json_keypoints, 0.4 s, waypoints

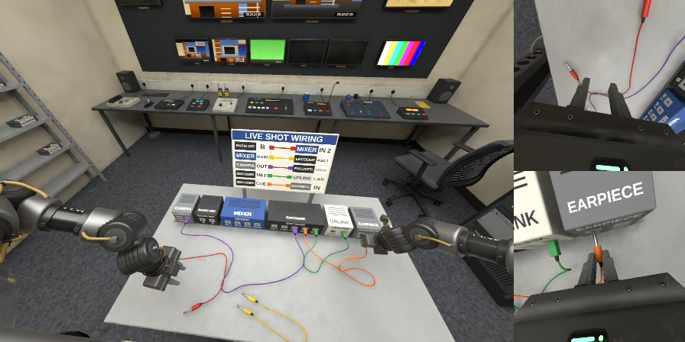R 516 -433 65, 37 -1 -93, -1 -100 1, 13. L 306 296 131, 8 -15 -98, 99 -9 10, 35. Base. Camera 133 7 799, 74 7 -67, 9 -100 0
{"right": {"points": [472.5, -432.0, 176.4, 516.6, -416.9, 64.6, 516.3, -449.7, 64.8]}, "left": {"points": [296.3, 314.6, 248.9, 333.7, 293.7, 133.5, 279.2, 298.6, 128.0]}, "base": [0.0, 0.0, 0.000]}

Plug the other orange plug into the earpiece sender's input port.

{"right": {"points": [479.3, -430.7, 176.0, 523.5, -421.9, 64.3, 523.3, -441.9, 64.5]}, "left": {"points": [296.6, 315.0, 248.7, 334.0, 294.0, 133.2, 279.5, 298.9, 127.8]}}
